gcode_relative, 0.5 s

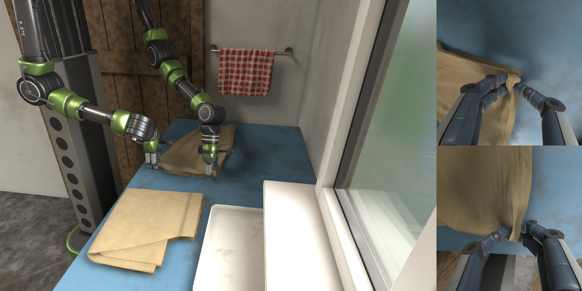R 315 -82 21, -2 16 -99, 19 -97 -16, 5, tips 0 -8 146, 12 16 146, -12 12 147. L 540 -59 21, -5 27 -96, 19 -94 -27, 10, tips 0 17 145, 12 -11 147, -12 -9 147. Base. Camera 831 -845 597, -28 83 -48, 94 33 2

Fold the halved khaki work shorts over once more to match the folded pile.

T1 G91 G1 X-0.7 Y0.2 Z-0.2 A0.1 B0.3 C0.4 S0.0
T1 M100 (thumb) 0.0 15.6 -7.1
T1 M100 (index) 0.0 -10.4 -4.1
T1 M100 (middle) 0.0 -12.4 -4.7
T2 G91 G1 X0.2 Y1.3 Z0.4 A0.8 B0.2 C0.1 S0.0
T2 M100 (thumb) 0.0 0.4 0.1
T2 M100 (index) 0.0 5.5 0.1
T2 M100 (middle) 0.0 5.1 0.7
